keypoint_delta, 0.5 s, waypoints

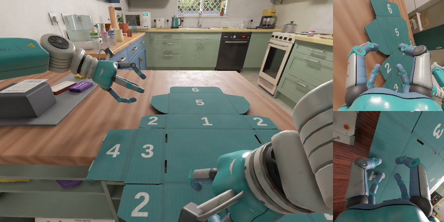R 82 254 147, -18 90 40, 38 -31 87, 44, tips 0 -29 123, 29 0 123, 0 29 123, -28 0 123. L -90 185 441, 83 51 24, 41 -84 36, 60, tips 0 37 123, 36 0 123, 0 -36 123, -36 0 123. Base. Head 0 31. Camera 1111, 0 52 85, 100 0 0

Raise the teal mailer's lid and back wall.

R502519495499501497502498505t500500500i501500500m500501500r499500500 L498542506503438515546452495t500500501i500500500m500500500r500500500 B500500500
